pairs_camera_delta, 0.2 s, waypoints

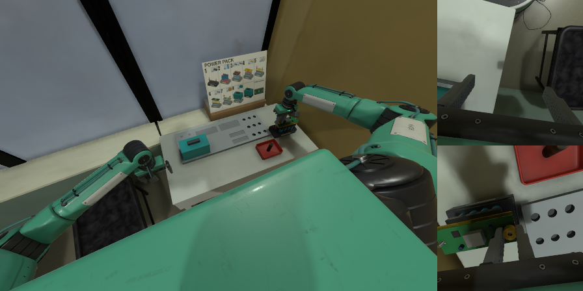R 360 -143 862, 0 55 84, -96 24 -15, 19. L -284 141 685, 0 55 83, -91 34 -23, 110. Base. Camera 1494, 0 -55 -83

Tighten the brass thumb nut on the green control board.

R: position x=+0 y=+1 z=+0 rotation rx=-0.1 ry=+15.7 rz=+23.8 grip=-19 | L: position x=+0 y=+0 z=+0 rotation rx=+0.0 ry=+0.1 rz=+0.0
